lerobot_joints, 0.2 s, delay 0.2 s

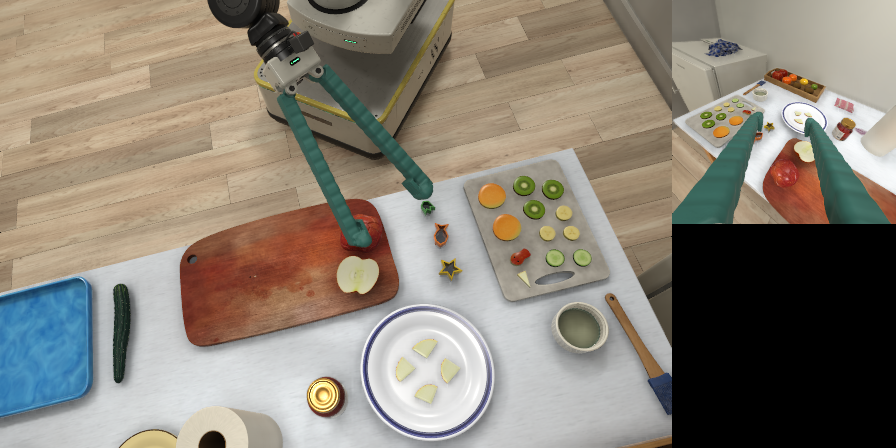R joints -21 16 118 93 36 54, 805 546 169, 35 76 -54, 93 -37 6, 112. Torso joints 120. Camera 1111 717 937, -29 -29 -91, -47 87 -12
{"j1.pos": -21.1, "j2.pos": 16.4, "j3.pos": 117.9, "j4.pos": 92.8, "j5.pos": 36.1, "j6.pos": 54.0, "grip.pos": 59, "t1.pos": 119.6}

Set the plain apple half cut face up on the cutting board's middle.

{"j1.pos": -22.5, "j2.pos": 18.6, "j3.pos": 117.5, "j4.pos": 100.8, "j5.pos": 24.1, "j6.pos": 57.5, "grip.pos": 59, "t1.pos": 119.6}
